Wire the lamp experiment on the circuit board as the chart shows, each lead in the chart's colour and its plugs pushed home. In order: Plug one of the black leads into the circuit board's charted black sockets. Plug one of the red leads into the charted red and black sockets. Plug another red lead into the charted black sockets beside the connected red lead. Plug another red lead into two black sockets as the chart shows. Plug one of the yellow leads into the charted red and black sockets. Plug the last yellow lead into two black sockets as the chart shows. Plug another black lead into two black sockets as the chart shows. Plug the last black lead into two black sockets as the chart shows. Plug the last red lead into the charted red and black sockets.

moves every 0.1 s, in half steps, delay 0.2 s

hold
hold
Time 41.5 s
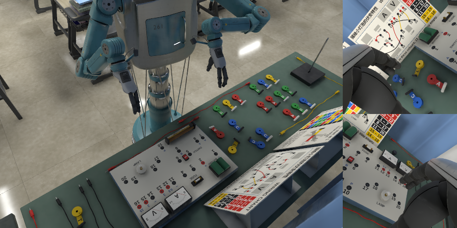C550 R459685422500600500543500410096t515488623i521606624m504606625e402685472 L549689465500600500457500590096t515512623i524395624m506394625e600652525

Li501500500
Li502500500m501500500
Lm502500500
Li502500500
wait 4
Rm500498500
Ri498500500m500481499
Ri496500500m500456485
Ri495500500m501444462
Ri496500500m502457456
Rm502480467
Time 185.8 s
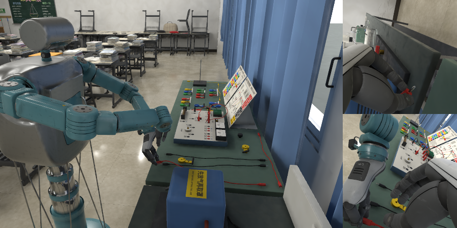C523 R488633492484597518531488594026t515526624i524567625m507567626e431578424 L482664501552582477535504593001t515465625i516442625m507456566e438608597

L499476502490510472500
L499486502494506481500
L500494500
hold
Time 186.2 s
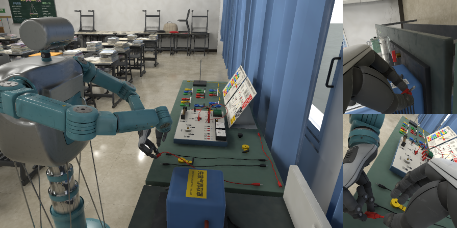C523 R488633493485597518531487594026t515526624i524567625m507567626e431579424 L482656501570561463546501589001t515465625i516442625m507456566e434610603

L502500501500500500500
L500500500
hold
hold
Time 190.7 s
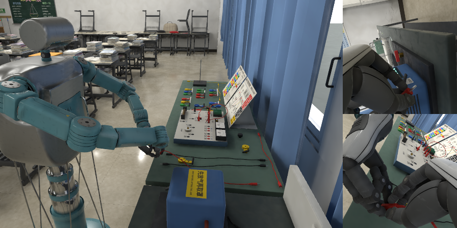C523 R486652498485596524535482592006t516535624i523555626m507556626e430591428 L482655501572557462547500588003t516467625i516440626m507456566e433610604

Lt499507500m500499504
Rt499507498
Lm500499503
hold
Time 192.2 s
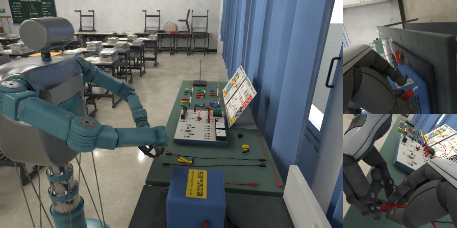C523 R486652498485596524535482592006t515535624i523555626m507557626e430591428 L481654502572557462547500588018t515476625i515430626m506456573e432610605

R486446506479494475500 L491476579502478517500m500500501
R477422508471490466500e505394466 L506478594504472522500
R467410512469490465500t500509497i500496498e502370476 L513480586504472522500
R455410512472492467500t500510497e495370488 L512482566504476518500
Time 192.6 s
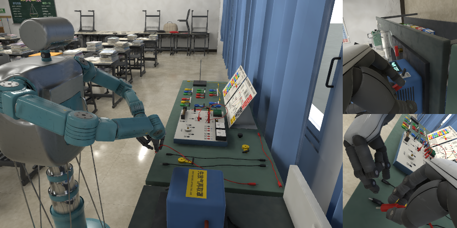C523 R484643499497599513529488595006t515535624i523555626m507557626e430583424 L478649516571565471535503593017t515476625i515430626m506457574e426609614

R436416513481494472500t500511497m499494498e484376491 L512484533502482513500
R419422516488496480500e474388493 L511484508502486510500
R409426517494498486500t500510497 L510484494501488507500
R406430518496500486500m500494497 L508484489501490507500
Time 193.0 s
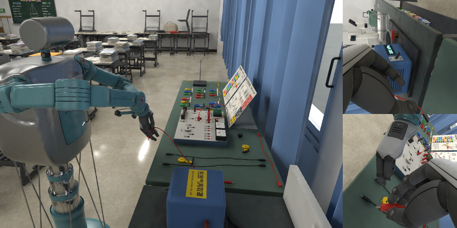C523 R474624501521598496523499597005t515536624i524555625m506557626e429555420 L480646528566574484519504598017t515476625i515430626m506456574e423603622

R411430518498500487500 L510482490502492505500
R418438517497500489500 L508484489502492505500
R439456513498500492500 L508484489501492507500
R467472507 L510484490501492507500
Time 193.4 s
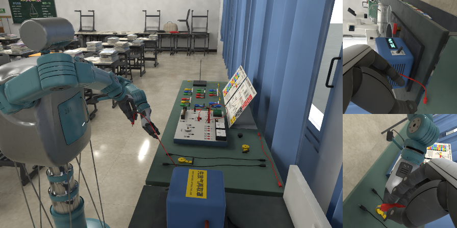C523 R455608504532595493522500598005t515536624i524555625m506557626e422538418 L482642526563577489512504599017t515476625i515430626m506456574e425604619

R509480500499500497500 L510484490501490507500
R548482494e495488504 L510484490502490505500
R589478486497500496500 L510484490502492505500
R618468484499500493500 L509484491501492507500
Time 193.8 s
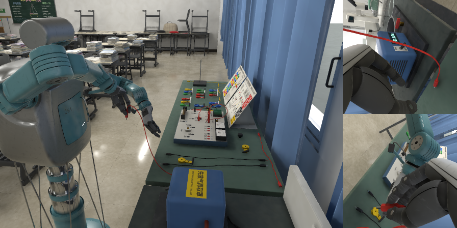C523 R451602505536593492522500597005t515536624i524555625m506557626e419533418 L484639524559580494505504600017t515476625i515430626m506456574e429605616

R630466481499500493500 L509484491501490507500
R633466481498500492500 L508484489502490505500
R629464480498500492500e531530528 L508484489502492505500
R617462481498500492500e529528531 L509484491501492507500
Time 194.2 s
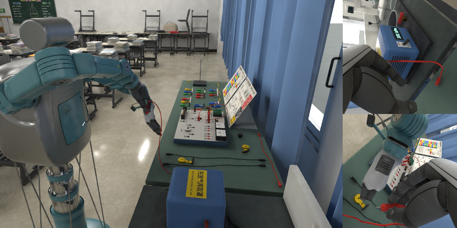C523 R477595501539592491523500597005t515536624i524555625m506557626e421535419 L486636522555583498498503600017t515476625i515430626m506456574e432604612

R582456487499500493500e518514526 L509484491501492507500
R545450492 L510484490501492507500
R520442497500500496500 L507484490501492507500
R504440500 L507484490501490507500
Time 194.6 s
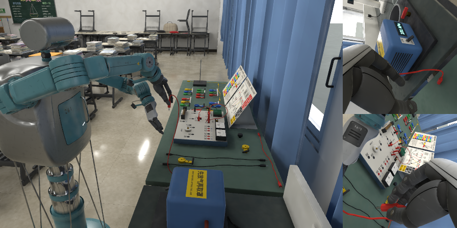C523 R498587498543590490522500597005t515536624i524555625m506557626e427540425 L488632520551586502492502600017t515476625i515430626m506456574e435603608

R499438502 L507484490502490505500
R500432500 L507486490502492505500
R502412501e490466522 L507490495
R500398500e489456533 L505494496501498503500
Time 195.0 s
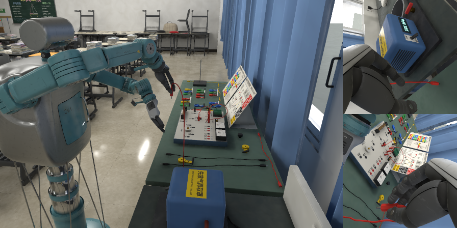C523 R499573498544589490522500597005t515536624i524555625m506557626e426537428 L489629518547588506485501599017t515476625i515430626m506456574e438602604

R499408502
R500434500 L500500500500498500500
R501466498
R500490500 L500500500
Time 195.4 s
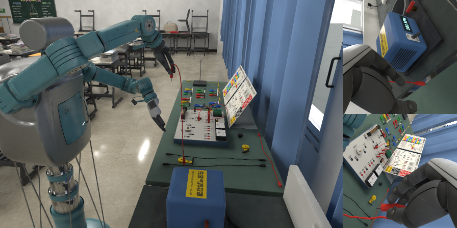C523 R499554498544589490522500598005t515536624i524555625m506557626e424530433 L490628517545589508483500599017t515476625i515430626m506456574e440601602

hold
hold
hold
hold
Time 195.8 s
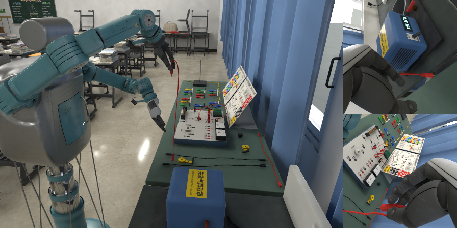C523 R499551498544589490522500597005t515536624i524555625m506557626e424529435 L490628517545589508483500598017t515476625i515430626m506456574e440601602

Lt500502500i500497500m500500501
Lt500511501i500487501m500501513
Lt500524501i503478501m499485536
Lt500531499i506471499m498453548
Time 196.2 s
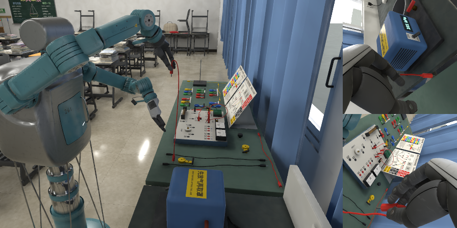C523 R500551498544589490522500597005t515536624i524555625m506557626e424529435 L490628517545589508483500598019t515477625i515429626m506457575e440601602

Lt501525498m498444537
Lt500516497i506486497m502456515
Lt500507498i504493498m502475501
Lm502488499
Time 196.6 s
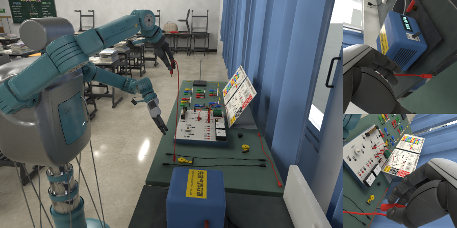C523 R500551498544589490522500597005t515536624i524555625m506557626e424529435 L490628517545589508483500598087t515508624i521399626m504411626e440601602

hold
hold
Rt501510497m500493497
hold
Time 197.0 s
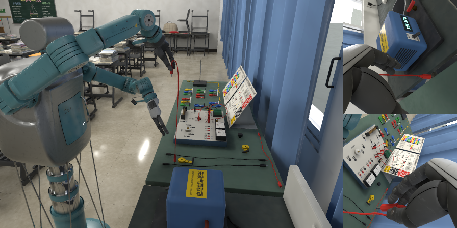C523 R500551498544589490522500597005t515536624i524555625m506557626e424529435 L490628517545589508483500598096t515512623i524394624m506394625e440601602

hold
hold
hold
hold
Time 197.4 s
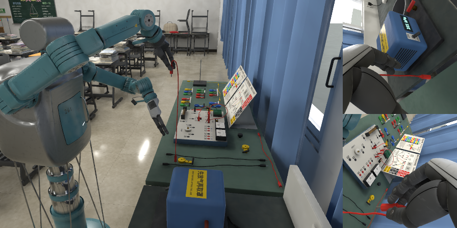C523 R500551498544589490522500597005t515536624i524555625m507557626e424529435 L490628517545589508483500598096t515512623i524394624m506394625e440601602

hold
hold
hold
hold
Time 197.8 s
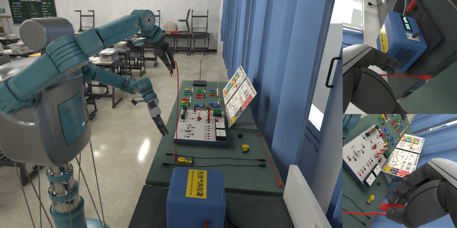C523 R500551498544589490522500597005t515536624i524555625m507557626e424529435 L490628517545589508483500598096t515512623i524394624m506394625e440601602

hold
hold
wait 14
L502512488500502500500t500490501i500509501m500506500
L508528472500506500500t500484501i500514501m500511500
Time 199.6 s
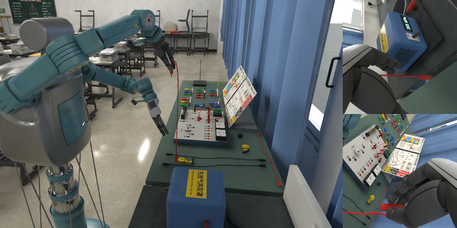C523 R500551498544589490522500597005t515536624i524555625m507557626e424529435 L490628517545589508483500598096t515512623i524394624m506394625e440601602

L513552450500510500500t500484501i500515501m500513500
L518572433500514500500t500486500i500512500m500513500
L524578429500516500500t500486500i500512500m500512500
L531574437500514500500t500486500i500512500m500512500
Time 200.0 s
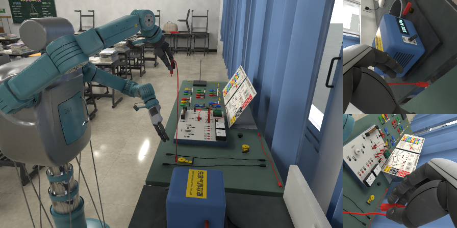C523 R499551498544589490522500597005t515536624i524555625m507557626e424529435 L492636509545589505488500599075t515497624i524409625m506406625e441604597

L540562460t500487500i500512500m500512500
L543546482498504499500t500490500i500512500m500512500
L534528496t500492500i500510500m500512500
L522516501t500499500i500505500m500506500
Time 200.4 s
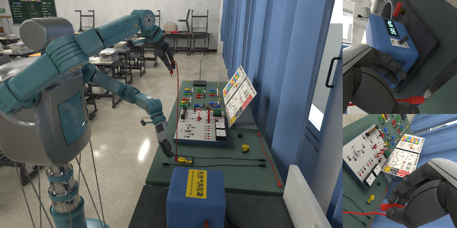C523 R500551498544589490522500597005t515536624i524555625m507557626e424529435 L500651498545589502496500600044t515481624i524423625m506420625e442608583

Rt501511496i499498499m499493496 L511508501t500498500i500503500m500505500
L504502500t500501500m501500500
Lt500496499i500503499m500502499
Lt500501500i500501500m500499500
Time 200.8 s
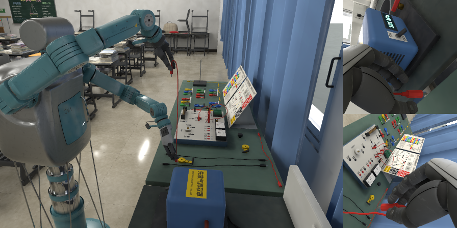C523 R500551498544589490522500597005t515536624i524555625m507556626e424529435 L504654498545589501497500600032t515477624i524431625m506430625e443608580

L500502500t500497500i500502500m500502500
L503508499t500497501i500503501m500504501
L505516498i500505500
L505516498t500496500i500505500m500505500
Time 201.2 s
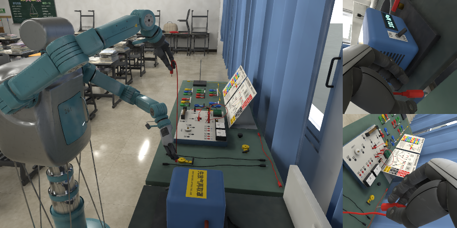C523 R500551498544589490522500597005t516536624i524555625m506556625e424529435 L504654498545589501497501600029t515475624i524433625m506430625e443608580

L503512499t500495500i500506500m500505500
L503506499t500495500i500505500m500505500
Lt500495500i500506500m500505500
Lt500495500i500506500m500505500
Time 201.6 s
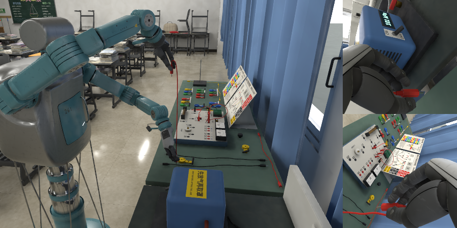C523 R500551498544589490522500597005t516536624i524555625m506556625e424529435 L505657498545589501496500600017t515470625i524439626m506436625e442609578

Lt500495500i500506500m500505500
Lt500499500i500503500m500505500
Li500501499m500505500
Lt500500499m500506500
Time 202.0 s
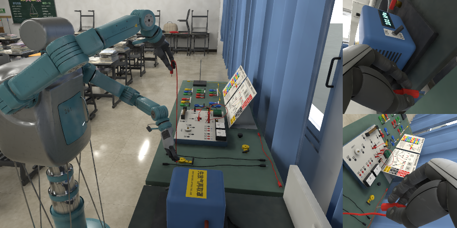C523 R500551498544589490522500597005t516536624i524555625m506556625e424529435 L505657498545589501497500600008t515466625i524444626m506442626e442609578

Lt500496499i499503499m500501499
Lt500491498i499505499m500501499
Lt501488497i499506499m500501498
Lt501490497m500503498
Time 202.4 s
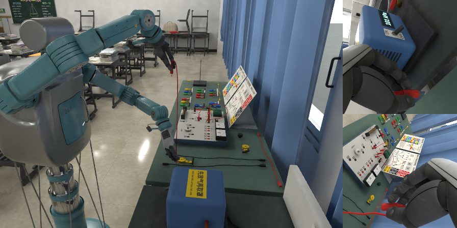C523 R500551498544589490522500597005t516536624i524555625m506556625e424529435 L505657498545589501497501600007t515467625i524445626m506446626e442609578

Li498506498
hold
hold
Lt502491498i499506498
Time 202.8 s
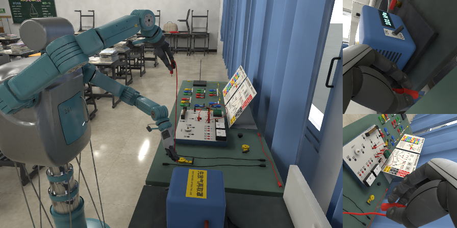C523 R500551498544589490522500597005t516536624i524555625m506556625e424529435 L505657498545589501497500600005t515465624i524445626m507445625e442609578

Rt499510496
Lt502490497
R499508497 L495494504m499504498
R494520494500502500500 L489484512i498507497
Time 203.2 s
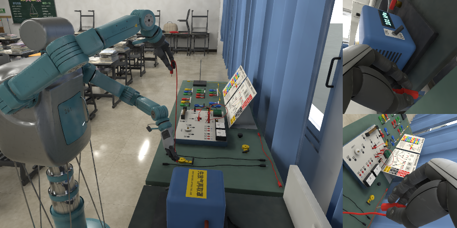C523 R500551498544589490522500597005t515536624i524555625m506556625e424529435 L505657498545589501497500600005t515465625i525445626m507445625e442609578

R488544489500504500500 L476464523500496500500
R481570481500504500500 L462440536500494500500t502490497
R474592472500506500500e486514442 L451424549500494500500t502489497
R470602471500508500500 L444416554502494501500
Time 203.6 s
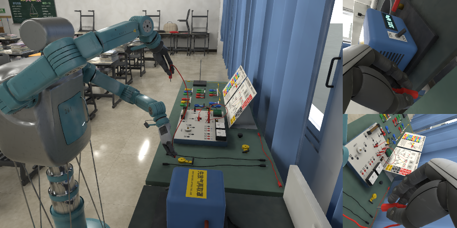C523 R498558496544589489524500597005t515536624i524555625m506556625e424530431 L501651501545589502495501600004t515465624i525445626m506446625e442608583

R469608470500508500500 L443416556502494501500
R469610470499506502500 L449420552500494500500
R470612471499506502500e490524463 L460436540499494502500
R470610471500508500500e491520470 L472458526501496503500
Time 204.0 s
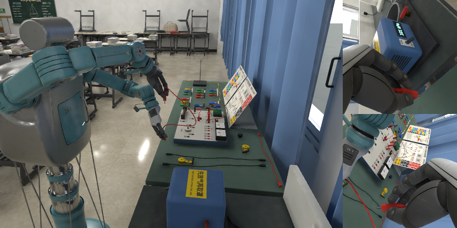C523 R491581490544589487530500595005t515536624i524555625m506556625e420534419 L490634513546589504490500600004t515465624i525445626m506446625e440605597

R469610470500508500500e495528472 L485478515
R469610470501506503500e499540472
R470604471502506501500e501548473
R474596472500506500500
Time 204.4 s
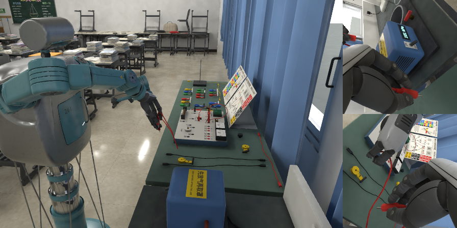C523 R485605483543589484535500594005t515536624i524555625m506556625e419540411 L484626518545589505488500599004t515464624i525445626m506446625e439601604

R479576480500506500500
R486550488 Li497508497
R495524493
R497508496
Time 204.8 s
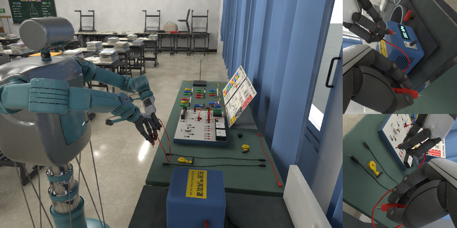C523 R480624478542589483539499592005t515536624i524555625m506556625e419551406 L485626518545589505488500599004t515464624i525445626m506446625e439601604

hold
hold
hold
B500502500
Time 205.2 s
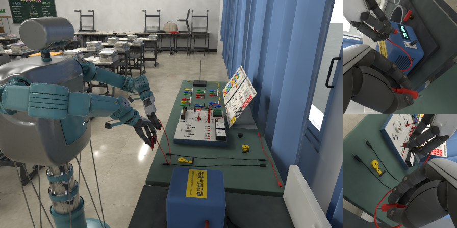C523 R479626477542589483539499592005t515536624i524555625m506556625e419554405 L485626518545589505488500599004t515465624i524445626m506446625e439601604

B501507500
R501500503 B503513500
B504519500
B505526500
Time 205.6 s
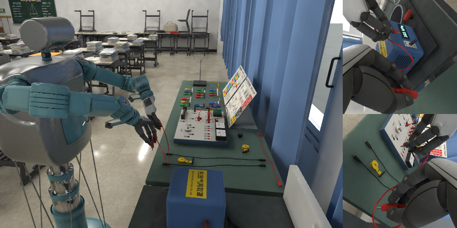C523 R479625479542589483539499592005t515536624i524555625m506556625e419554406 L485626519545589505488500599004t515465624i524445626m506446625e439601605

B507532500
B508537500
B508542500
B509547500
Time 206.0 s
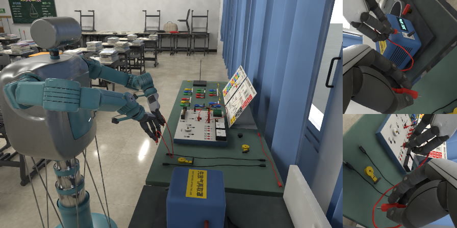C523 R484625491542589483539499592005t515536624i524555625m506556625e423554417 L489626532545589505488500599004t515465624i524445626m506446625e443601616

B510552500
B511556500
B512559501
B513562501
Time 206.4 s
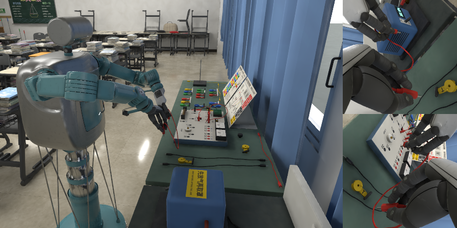C523 R491626512542589483539499592005t515536624i524555625m506556625e430554437 L497626553545589505488500599004t515465624i524445626m506446625e450601636

B513565500
B513567500
B514568500
B514568500
